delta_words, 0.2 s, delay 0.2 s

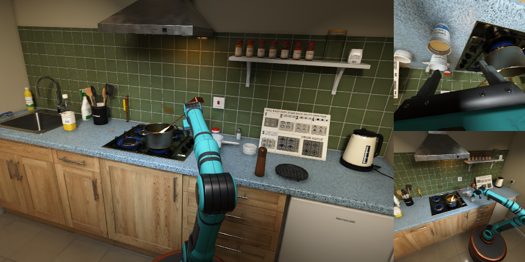R 4 519 1331, 6 78 63, -99 14 -9, 92. Base. Camera 720, 1 36 93, 100 -3 0

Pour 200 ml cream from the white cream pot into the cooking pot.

R right 68 down 66 near 18 tipaway 13 cw 8 tipleft 5 B500500500
